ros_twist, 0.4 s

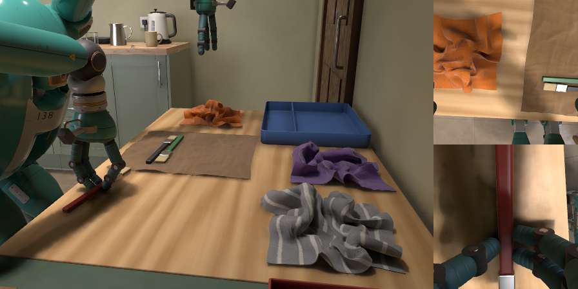R 377 -246 17, 0 1 -100, -99 15 0, 10, tips 0 -14 144, 12 14 146, -12 13 146. L 509 201 242, 0 0 -100, 0 -100 0, 126, tips 0 75 145, 12 -74 147, -12 -74 147. Base. Camera 710 -861 318, -15 93 -32, 99 16 -1

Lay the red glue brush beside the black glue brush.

right_twist: {linear: {x: 0.000, y: 0.000, z: 0.049}, angular: {x: 0.00, y: 0.00, z: 0.00}}
right_gripper: {position: 0.000}
right_thumb: {thumb_x: 0.000, thumb_y: 0.000, thumb_z: 0.000}
right_index: {index_x: 0.000, index_y: 0.000, index_z: 0.000}
right_middle: {middle_x: 0.000, middle_y: 0.000, middle_z: 0.000}
left_twist: {linear: {x: 0.000, y: 0.000, z: 0.000}, angular: {x: 0.00, y: 0.00, z: 0.00}}
left_gripper: {position: 0.126}
left_thumb: {thumb_x: 0.000, thumb_y: 0.000, thumb_z: 0.000}
left_index: {index_x: 0.000, index_y: 0.000, index_z: 0.000}
left_middle: {middle_x: 0.000, middle_y: 0.000, middle_z: 0.000}
cmd_vel: {linear: {x: 0.000, y: 0.000}, angular: {z: 0.000}}
